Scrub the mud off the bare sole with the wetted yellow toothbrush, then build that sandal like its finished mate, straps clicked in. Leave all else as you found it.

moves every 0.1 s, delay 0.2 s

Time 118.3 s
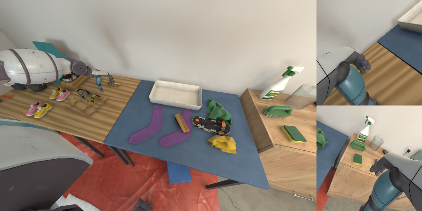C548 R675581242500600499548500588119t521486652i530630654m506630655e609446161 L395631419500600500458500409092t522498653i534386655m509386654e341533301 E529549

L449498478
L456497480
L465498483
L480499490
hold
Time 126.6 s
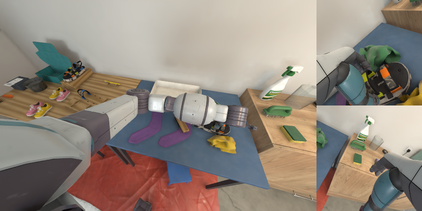C548 R675582242500600499548501588119t521486652i530630654m506630655e609446162 L593645345495600506465504407065t522485653i534398655m509401654e474597346 E529549

hold
hold
L501501499500501501500
L501502499500501502500
L501503500
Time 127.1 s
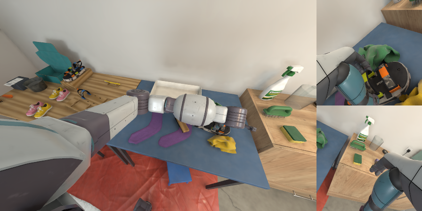C548 R675582242501600499548500588119t521486652i530630654m506630655e609446162 L593646345495600506464504407065t522485653i534398655m509401654e474598345 E529549

L500503500
L500504500
L500504500
L500504500
L500503499
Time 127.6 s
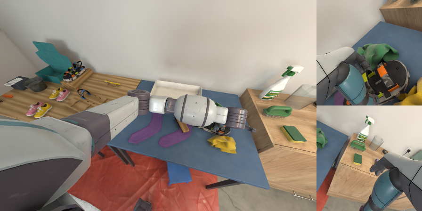C548 R675582242501600499548500588119t521486652i530630654m506630655e609446162 L593648345493600506464503407065t522485653i534398655m509401654e475598345 E529549

hold
hold
L500503500t502470495i497517498m501512498
L500505500t503457490i497524497m500518496
L500508500t503455489i497525496m500519495
L500512500t504454488i497526496m500521495
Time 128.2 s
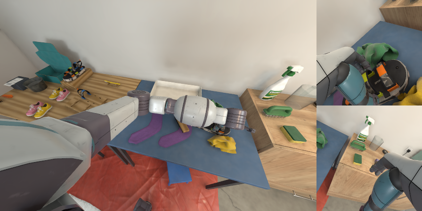C548 R675582242501600499548500588119t521486652i530630654m506630655e609446162 L593649345494600506464504407065t522485653i534398655m509401654e475599345 E529549

L499517500
L499522500t504454488i498525496m500522494
L499525500e498506497
L499527501
L499528501
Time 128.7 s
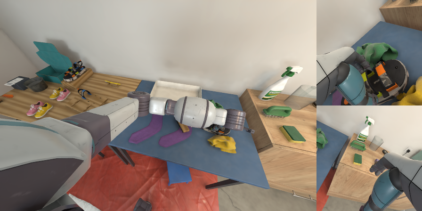C548 R675582243501600499548500588119t521486652i530630654m506630655e610447163 L595650346495600507464505407064t520483653i533398655m508400654e476600345 E529549

hold
hold
L498517501t505457490i498524497m500521496
L498506501t505462493i499521498m500519497
L499500501t504466494i499520498m500517497
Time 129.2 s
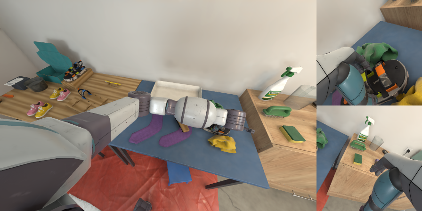C548 R675582243501600499548500588119t521486652i530630654m506630655e611447163 L595650346494600507465505407064t519483652i533398655m508400653e476600345 E529549

L499496500t503469495i499519498m500516497
L499495500t503470495i498517498m500514497
Lt503471495i498516498
Lt502472495m500513497
Lt502473496i498515498
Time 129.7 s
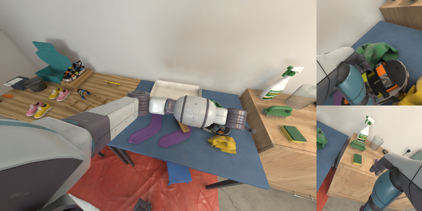C548 R675581242501600499548500588119t521486652i530630654m506630655e609446162 L593648345494600506464504407064t520484653i534398655m508400654e475599344 E529549

Lt502475497i499514499m500512498
L500502500t501488499i499507499m500506499
L500504500t500499500i500499500m500499500e500498501
Lt500500499
Lt500500499i500499500m500499500
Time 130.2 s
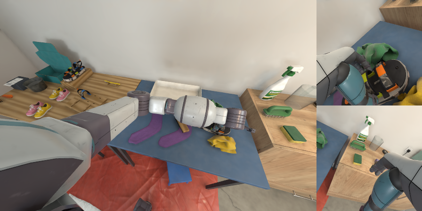C548 R675582242501600499548500588119t521486652i530630654m506630655e609446161 L593649345494600506464503407065t520485653i534398655m508401654e474599344 E529549

L499490499t500501500m500499500
L499473500i500499500m500498500
L494465503t500505500i500495500m500495500
L485468507t501508500i499492500m500492500e488485512
L471479513i499493500m501492500e473487514
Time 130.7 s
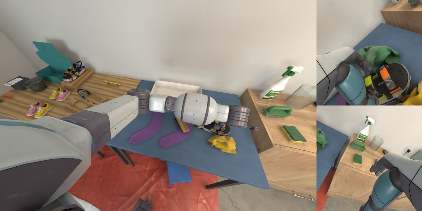C548 R675582242501600499548500588119t521486652i530630654m506630655e609447161 L593642345494600506464504407070t520487653i534396655m508398654e475597346 E529549

L460488520499501500500m501496500e458491513
L452495524i500500499e448494510
L449497524i500502500e445494508
L449498523499500500500e444493506
L450498524t500499500e444492503
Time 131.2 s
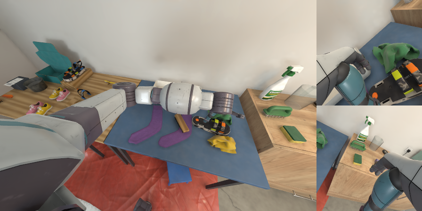C548 R675582243500600499548500588119t521486652i530630654m506630655e610447161 L574633354494600506463504407085t521495653i534389654m509390654e458592352 E529549

L450497524499500500500e444489501
L449497523e444488498
L449497523e444487496
L449496524499500500500e444484494
L449497523499501500500e445484490
